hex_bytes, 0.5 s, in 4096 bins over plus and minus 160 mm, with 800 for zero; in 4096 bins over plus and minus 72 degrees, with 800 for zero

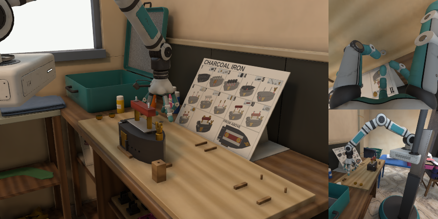R -15 376 1188, 0 100 0, 81 0 59, 30, tips 0 -23 132, 111 -36 131, 13 19 132, -14 18 132, -113 -36 129. Base. Camera 428, 0 29 96, 100 1 0

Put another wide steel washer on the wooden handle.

8017FA99C800800800CFB800800800800800800800800800800800800800800800800800800
